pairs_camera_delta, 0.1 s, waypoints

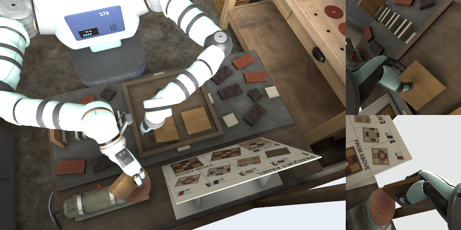R -105 176 629, 1 66 75, 66 56 -51, 9, tips 11 28 104, 20 48 104, 6 50 106. L -61 53 840, 40 25 88, 87 -41 -28, 29, tips 13 -19 104, 20 -60 105, 6 -60 105. Base. Camera 861, 3 -41 -91

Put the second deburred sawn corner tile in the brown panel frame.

R: position x=+12 y=-36 z=-46 rotation rx=+13.5 ry=+5.0 rz=-7.6 grip=-9 thumb thumb_x=+1 thumb_y=+17 thumb_z=-6 index index_x=-2 index_y=-5 index_z=-1 middle middle_x=-1 middle_y=-9 middle_z=-4 | L: position x=-16 y=+14 z=+21 rotation rx=+1.6 ry=+5.1 rz=-2.3 thumb thumb_x=+0 thumb_y=+1 thumb_z=+0 index index_x=+0 index_y=+1 index_z=+0 middle middle_x=+0 middle_y=+0 middle_z=+0 | base forward=+1 left=+0 turn_left=+0.0
